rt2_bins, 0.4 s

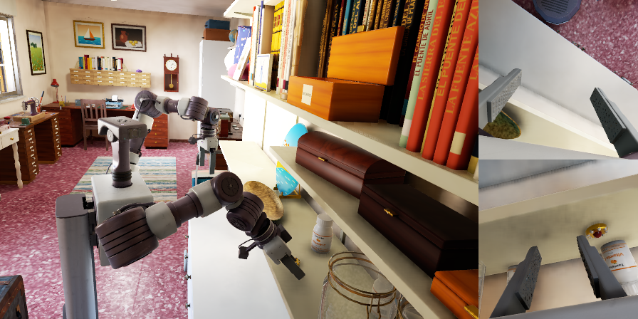R 403 -551 28, 64 -17 -75, 26 97 0, 52. L 419 120 92, 0 0 -100, 0 100 0, 104. Camera -92 -1107 532, 46 84 -29, 88 -46 6

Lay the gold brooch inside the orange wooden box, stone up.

0 136 153 129 129 127 128 127 128 128 128 128 128 128 0
